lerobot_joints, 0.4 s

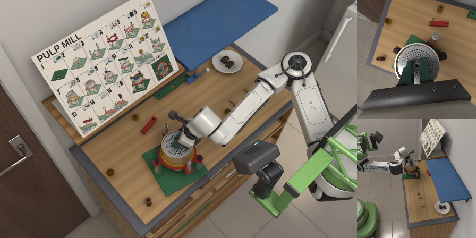R joints 38 102 -100 132 68 -65 -108, 803 179 191, 37 21 -90, 49 -87 0, 19. Torso joints 400. Base. Camera 341 601 1359, 39 -36 -85, -68 -74 0
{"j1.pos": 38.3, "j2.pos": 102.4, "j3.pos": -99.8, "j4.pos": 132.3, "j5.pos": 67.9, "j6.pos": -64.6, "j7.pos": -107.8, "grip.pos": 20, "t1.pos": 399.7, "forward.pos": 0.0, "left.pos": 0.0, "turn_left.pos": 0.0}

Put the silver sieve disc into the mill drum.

{"j1.pos": 37.7, "j2.pos": 98.6, "j3.pos": -104.3, "j4.pos": 131.8, "j5.pos": 61.8, "j6.pos": -64.1, "j7.pos": -106.4, "grip.pos": 0, "t1.pos": 399.7, "forward.pos": 0.0, "left.pos": 0.0, "turn_left.pos": 0.0}
